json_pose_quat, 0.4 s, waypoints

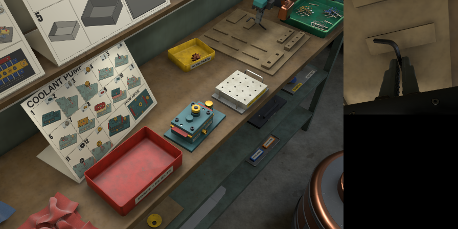R 733 -393 47, 8 -2 -100, -24 -97 0, 6. Camera 455 1112 961, 30 -63 -72, -90 -43 -1
{"arm": {"position": [0.733, -0.393, 0.047], "rotation": [0.005, 0.992, -0.122, 0.040], "gripper": 0.006}}

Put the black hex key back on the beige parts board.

{"arm": {"position": [0.799, -0.426, 0.042], "rotation": [0.008, 0.991, -0.125, 0.051], "gripper": 0.007}}
